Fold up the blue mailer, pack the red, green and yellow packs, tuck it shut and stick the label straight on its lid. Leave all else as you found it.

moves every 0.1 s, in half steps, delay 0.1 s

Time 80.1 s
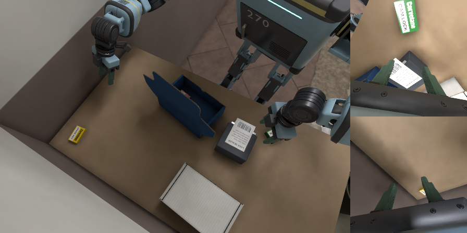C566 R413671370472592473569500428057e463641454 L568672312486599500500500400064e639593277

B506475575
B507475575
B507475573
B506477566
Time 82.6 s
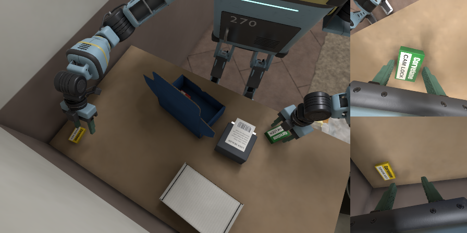C566 R396677321485592464592500461057e434637410 L590697319487599495541500409064e664605314

R416514528
R450508517
R484504505
hold
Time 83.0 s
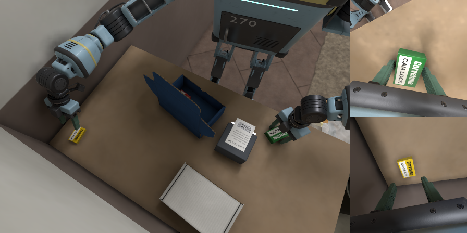C566 R380680326485592464592499461057e433634408 L590700319487599494541500409064e664607314

R502500499
R502504499 L500500500500500500495
R498524494
R496546488 L500500500500500500495
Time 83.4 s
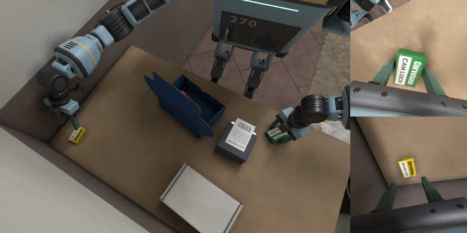C566 R380681326485592464592500461057e433634408 L590700319487599494541500409062e664607314

R496554485500498500500 L500500500500500500495
R496550485 L500496500500500500495
R496542488 L500470500500500500495
R497536490 L497444502500500500495
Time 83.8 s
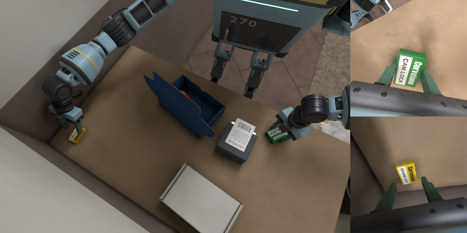C566 R379691323485592464592500461057e436636402 L590700319487599494541500409052e664607314

R497530492 L490428513500498500500
R495530494 L482422529500496500495e496462498
R496518495 L468422541500492500500e476462488
L453428550500488500500e448466477
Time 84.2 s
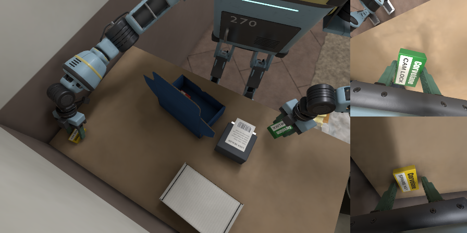C566 R378699321485592464592500461057e439636396 L588686322487599494542500409051e665600314

L429446545500486500500e418472464
L409464532500486500500e391482461
R500502500 L398480521501486502500e379490468
L395490513501488502500
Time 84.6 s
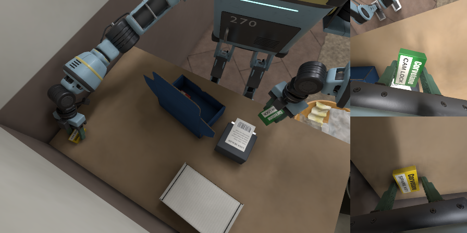C566 R378699321485592464592500461057e439636395 L574674331488599492551499414051e648594308

L394496509501488502500
L393498507500488500500
L395500506500488500500
L395500506500486503500e396506510
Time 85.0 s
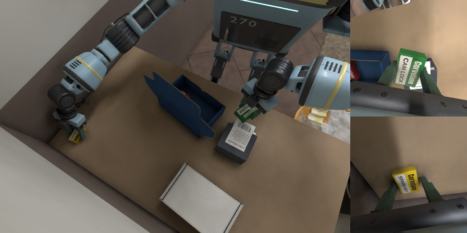C566 R378699321485592464592500461057e439636395 L551672333489599492559500419051e623595304

L395498506500486503500e402504516
L393498507500488500500e402508523
L396498508500488500500e404512529
L400504507498488501500e414514532
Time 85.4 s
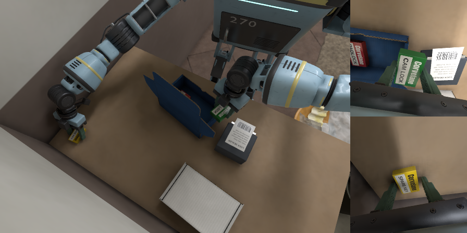C566 R378699321485592464592500461057e439636395 L528672335490599491566500425051e601597307

L422526506500490503500e432526529
L447540502500494503500
L477532500
L493512498
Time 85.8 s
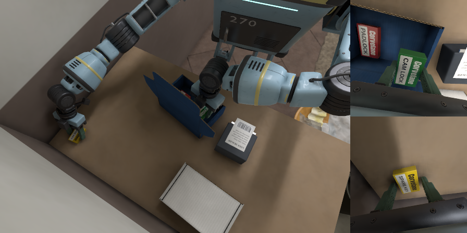C566 R378699321485592464592500461057e440635395 L511677336490599490572500430051e586602313

hold
hold
L503530498
L505562496
